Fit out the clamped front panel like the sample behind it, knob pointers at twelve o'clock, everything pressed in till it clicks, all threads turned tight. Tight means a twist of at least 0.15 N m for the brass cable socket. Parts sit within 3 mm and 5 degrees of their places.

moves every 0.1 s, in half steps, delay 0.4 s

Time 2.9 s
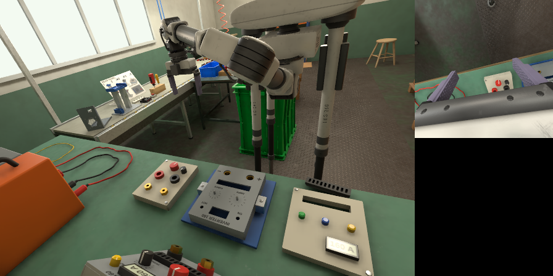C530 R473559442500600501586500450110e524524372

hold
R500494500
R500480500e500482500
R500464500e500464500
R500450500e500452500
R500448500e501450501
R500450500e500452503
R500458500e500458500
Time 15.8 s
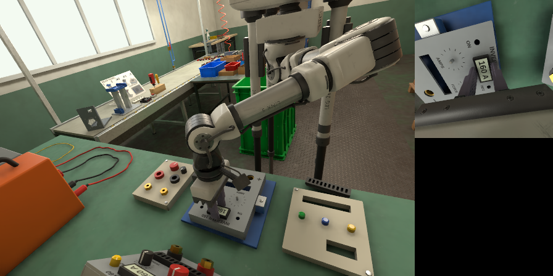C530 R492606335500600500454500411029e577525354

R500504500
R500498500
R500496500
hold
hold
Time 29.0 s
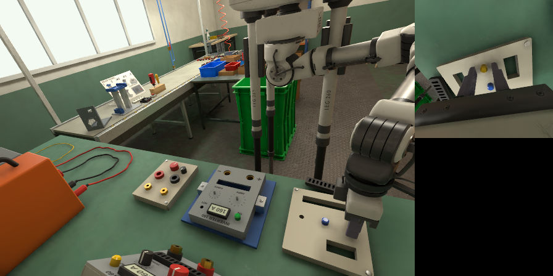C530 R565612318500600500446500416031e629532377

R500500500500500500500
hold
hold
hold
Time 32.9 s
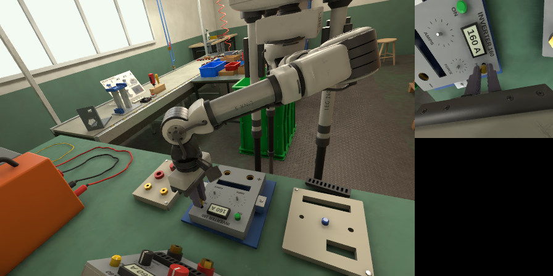C530 R481603341500600501446501416014e568527353

hold
R500506500
R500512500
R500518500
R500516500
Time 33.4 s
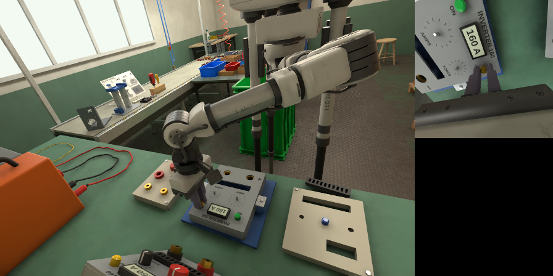C530 R481604341500600501446501416014e568528353

R500520500
R500524500
R500526500
hold
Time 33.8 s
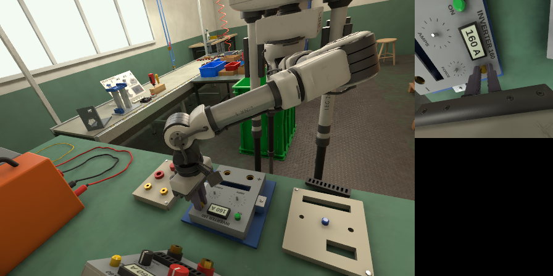C530 R481606341500600501446500416014e567529353

hold
R500516500
R500508500
R500502500
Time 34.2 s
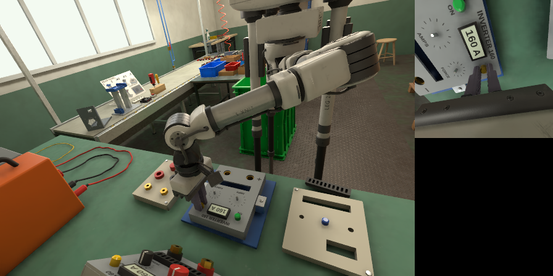C530 R481606341500600500446500416014e567529353

R500498500
hold
R500496500
hold
hold
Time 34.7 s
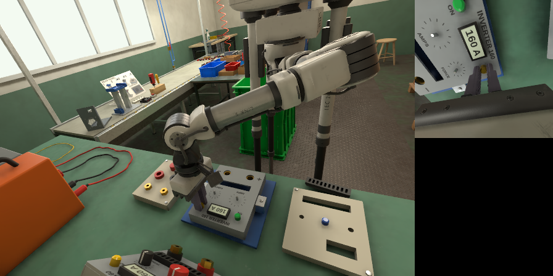C530 R481606341500600501446501416014e567529353

R500496500500500500511
hold
hold
hold
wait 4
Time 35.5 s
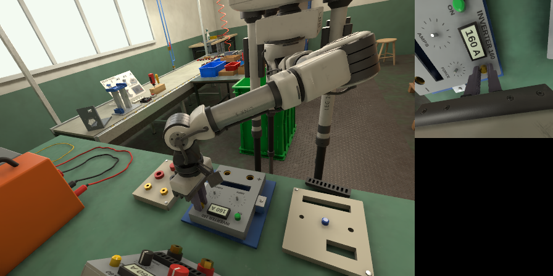C530 R481605341500600501446500416025e568528353

R501484501
R511466502
R541460505
R574470510500502500510e579482511
R601482513
R611492514500502500500
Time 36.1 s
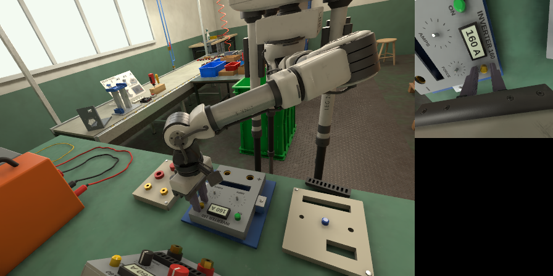C530 R481603341500600501446501416025e568527353

R616498515500504500500
R614500516
R614502516503504500500
R614502513503504500500
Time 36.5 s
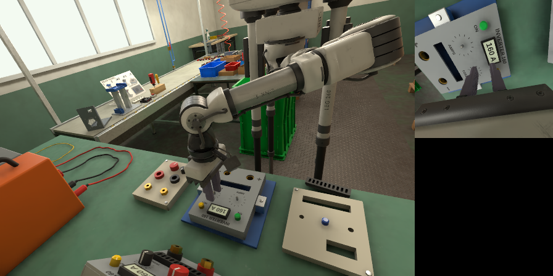C530 R493598343500600500445500416025e581524355

R614500513501504499500
R616500515501504499500
R614500516501504499500e595504574
R613502515501504499500
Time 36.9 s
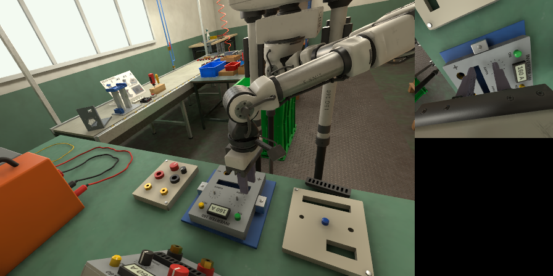C530 R516598346499600500443500418035e603521363

R613504515500504500500
R611508514500504500500
R598520513
R580532510
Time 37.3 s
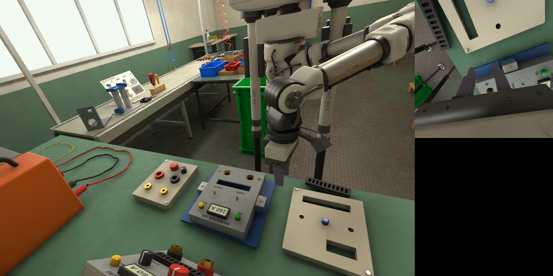C530 R539598349499600501441500419035e623520376

R548538506
R523536502
R506522500
R501510501
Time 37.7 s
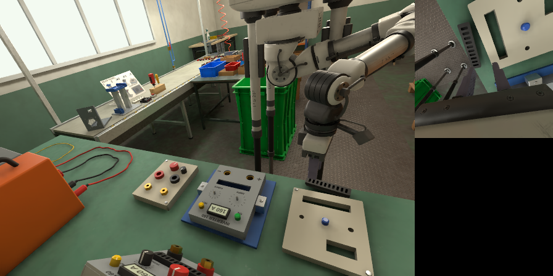C530 R563600352499600500439500421035e641523396

hold
hold
hold
R499510499
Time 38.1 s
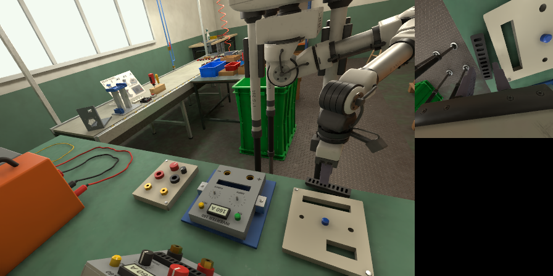C530 R568606353499600501439500421035e642525398

R499520499
R500530500
R500530500
R499526501
R500518500
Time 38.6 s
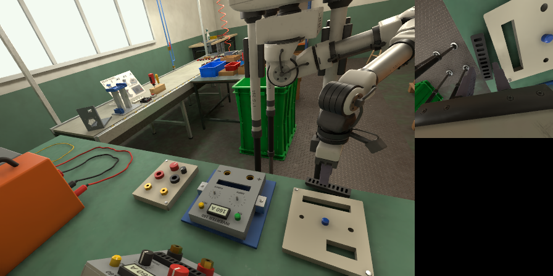C530 R568607353499600501439500421035e642526397

R500510500
hold
hold
hold
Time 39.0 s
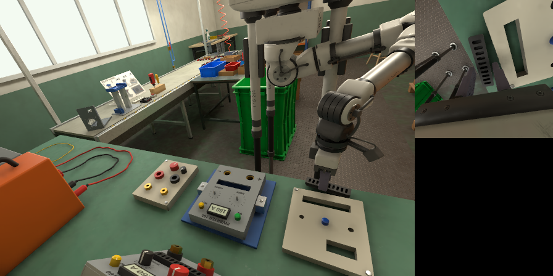C530 R568613353499600501439500421035e642528396

R500500500500500500465
hold
hold
hold
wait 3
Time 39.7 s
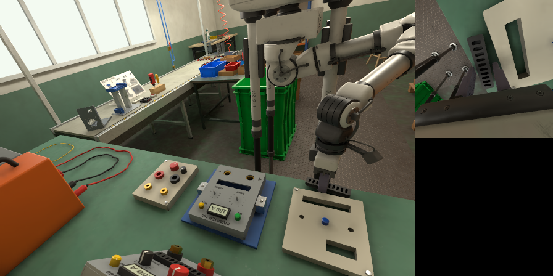C530 R568614353499600501439500421035e642529395

hold
R500482500
R497462500
R487438502e493472505
R470424503e486466495
R444428506501498499500e470466471
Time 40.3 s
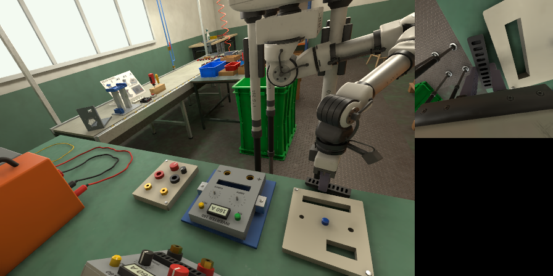C530 R568614353499600501439500421025e642529396

R421442507501496499500e459488444
R401466508500492500500e450514423
R393486509499490501500e436514416
R390498509500490500500
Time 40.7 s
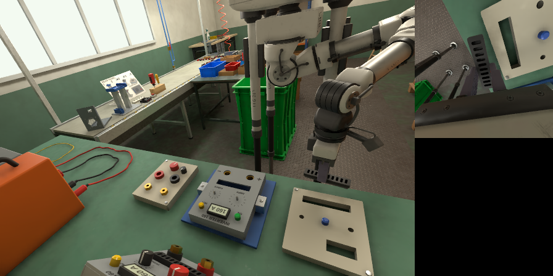C530 R565603353499600500439500421025e641524396

R392500510500490500500
R390500512500490500500
R390502512500490503500
R390502509499490501500
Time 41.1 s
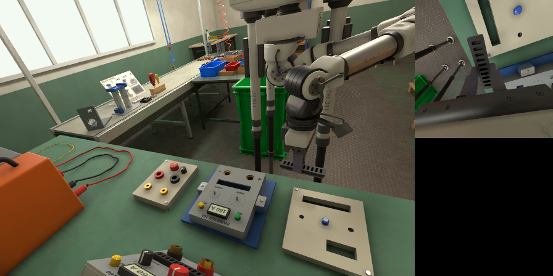C530 R544595355500600501444500417025e627523378

R393504509499490501500
R404512508
R420520509501496501500
R449528506e449518476
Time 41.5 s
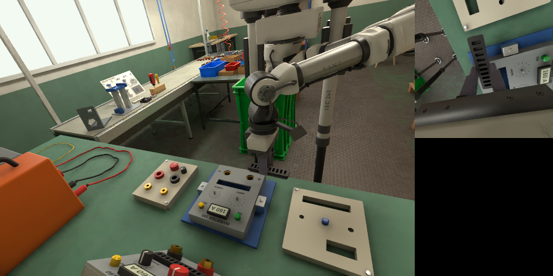C530 R522595357500600501449501414025e607521365

R476528503e475520486
R494520500e493514493
Re497508497
hold
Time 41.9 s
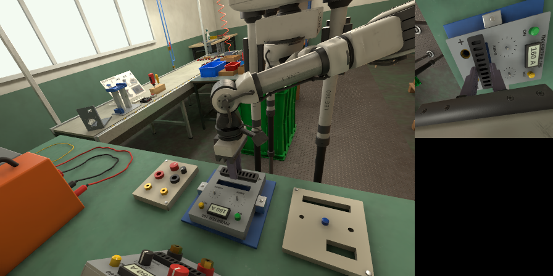C530 R506597358500600501453501412025e593521359

hold
R500504500
R500508500
R500510500
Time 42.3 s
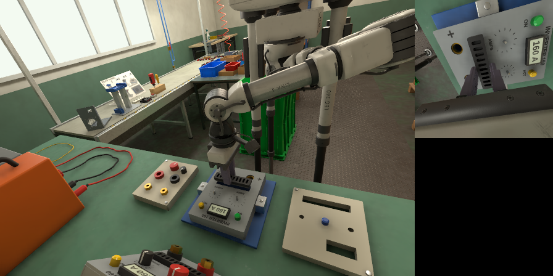C530 R502601359500600501453501412025e590524357

R500512500
R500514500
R500514500
hold
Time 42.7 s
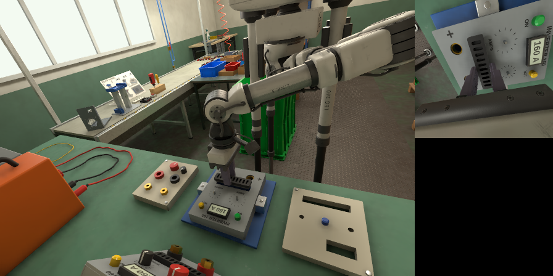C530 R502602359500600501453501412025e590524357

hold
hold
R500504500
R500508500
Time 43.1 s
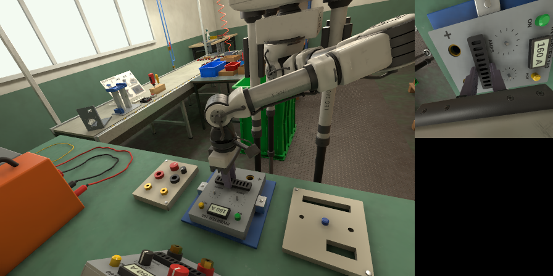C530 R502605359500600501453501412025e590526356

R500512500
R500514500
R500520500500500500500
R500524500
R500524500
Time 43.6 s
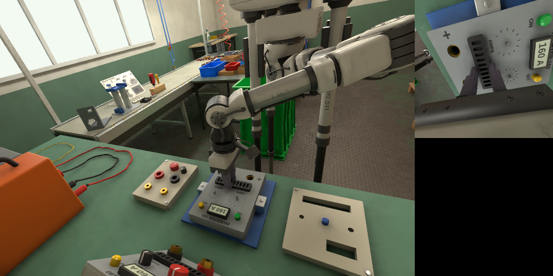C530 R502606359499600501453501412025e590526356

hold
hold
R500516500
R500508500
R500502500
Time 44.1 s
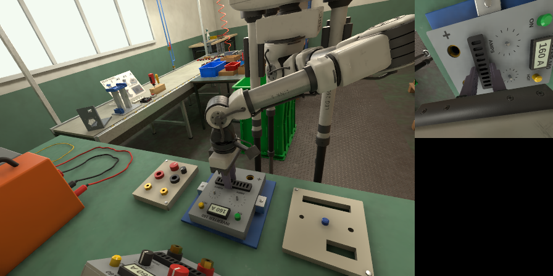C530 R502606359499600501453501412025e589526356

R500498500
hold
hold
hold
R500498500500500500511
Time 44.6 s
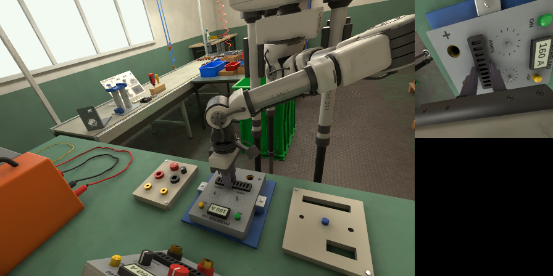C530 R502606359499600501453501412025e589526356

hold
hold
R500498500
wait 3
R497482503
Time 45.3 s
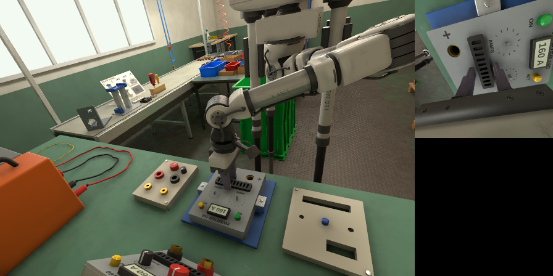C530 R502606359499600501453501412036e590526356

R489464506500502500516
R462458525500508500500
R433468548500520500500
R411482563500538500500
R403494566500556500500
R402500568500566500500
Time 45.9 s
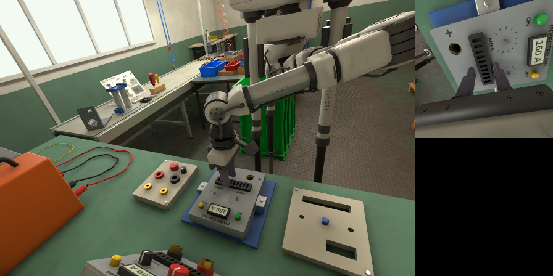C530 R501601360499600501453501412036e587523357

R401500569500570500500e388524494
R403500569500570500500
R403500569499566501500
R410502565499554501500
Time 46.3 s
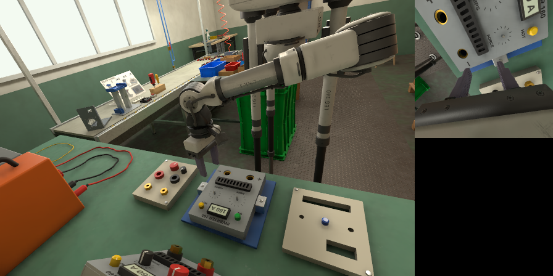C530 R486598370500600501433501425052e573523354

R421506555500538500500
R444512539501520501500
R466516523501508501500
R485512511
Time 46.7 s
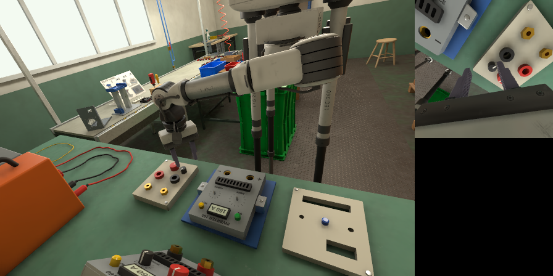C530 R466598384500600501406501465052e550527355

hold
hold
R500500500
hold
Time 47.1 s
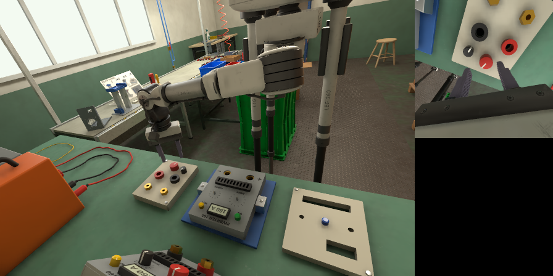C530 R454600393501600501402501483052e535530358

R499506499
R500518497499500501500
R501530496
R503534497
R500532497
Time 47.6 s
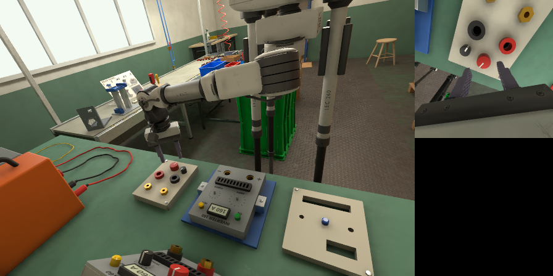C530 R453601393500600501402500482052e535530358

R500526500
R500516500
R500506500
hold
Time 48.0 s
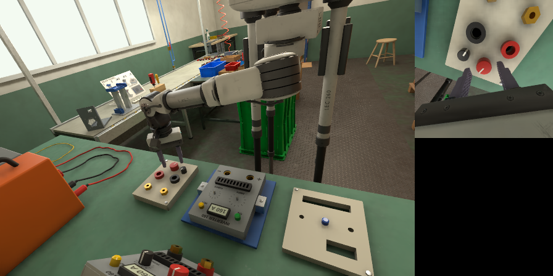C530 R453607392500600501402500482052e535533358

hold
R500500500500500500460
R500500500500500500460
R500500500500500500460
hold
R500500500500500500462
hold
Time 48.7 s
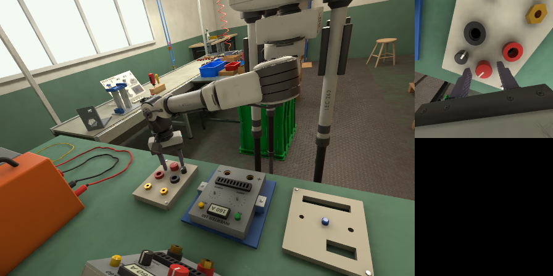C530 R453609392500600501402500482052e534534358

hold
hold
R501480499
R507458493500502500500
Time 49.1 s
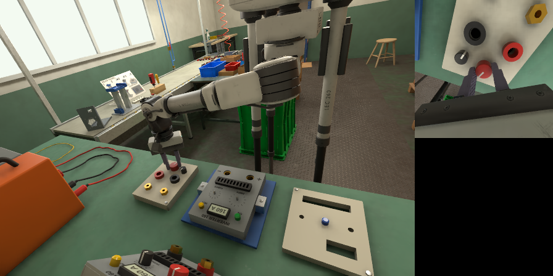C530 R453609392500600501402500482031e534534358

R524440476500512500500
R544440459500528500500
R555454447500554500500
R557476449500578497500e568508481
R551492452500590497500
R546498455500592500500
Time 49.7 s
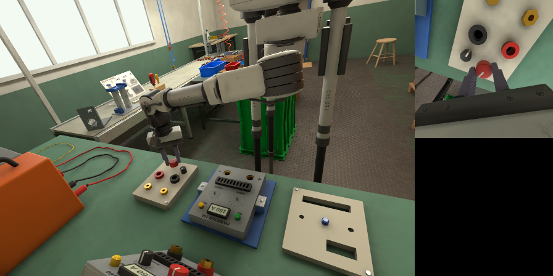C530 R456600389499600500401499488031e541529356

R544500456500592500500
R546500458500592500500
R544500459499592499500
R543500458500590500500
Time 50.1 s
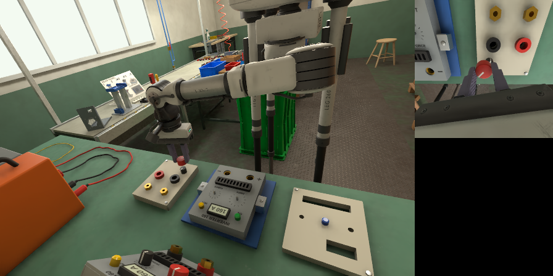C530 R467596379500600500408500539031e554531353

R544502459500592500500
R544500456500592500500
R544500456499592499500
R543500458499592499500e548524500
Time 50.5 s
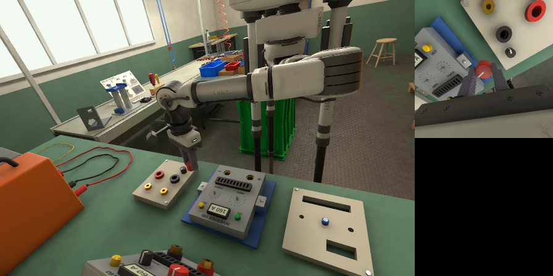C530 R475595372499600500443499582031e562533352

R544500459500592500500e547526502
R544500459501592499500e547516504
R547500456500592500500e547510507
R548500455499590499500e547516507
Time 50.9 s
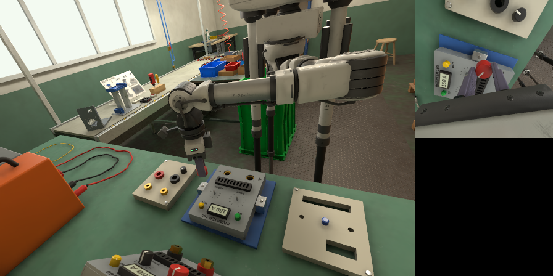C530 R484596363499600500502500600031e573537351

R555502447500578500500e553516510
R558508444500564500500
R547516453500538500500
R530520473499516499500
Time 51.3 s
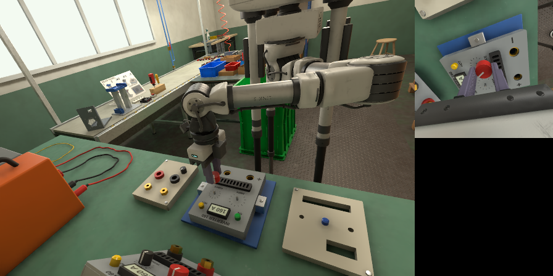C530 R494596354499600500567500574031e585541352

R512514489
R503506497
R500500500500500500500
hold
